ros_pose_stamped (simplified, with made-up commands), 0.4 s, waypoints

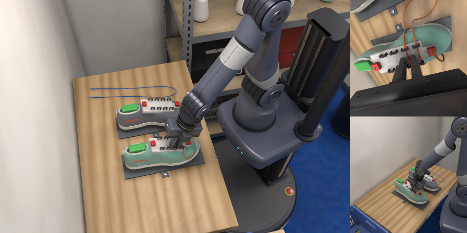R 392 -11 115, 28 -9 -96, -92 27 -29, 13. Base. Camera 706 562 1239, -27 -49 -83, -88 48 0
pose: {position: {x: 0.3916, y: -0.0109, z: 0.1146}, orientation: {x: -0.592, y: 0.792, z: -0.119, w: 0.087}}
gripper: {position: 0.0129}
base: {forward: 0.0000, left: 0.0000, turn_left: 0.000}

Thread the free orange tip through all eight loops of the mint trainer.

pose: {position: {x: 0.3871, y: 0.0048, z: 0.1385}, orientation: {x: -0.595, y: 0.790, z: -0.118, w: 0.088}}
base: {forward: 0.0005, left: -0.0006, turn_left: 0.000}
